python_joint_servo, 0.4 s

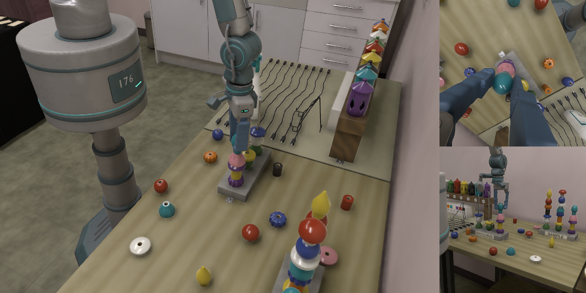R joints 3 52 108 -2 20 -41, 541 -28 185, -1 -1 -100, -64 77 0, 35. Torso joints 412. Base. Camera 830 -688 731, -36 69 -62, 89 46 0
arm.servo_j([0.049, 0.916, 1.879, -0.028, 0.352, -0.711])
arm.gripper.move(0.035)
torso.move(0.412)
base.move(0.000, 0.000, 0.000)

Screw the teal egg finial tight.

arm.servo_j([0.040, 0.938, 1.822, -0.011, 0.379, 0.162])
arm.gripper.move(0.000)
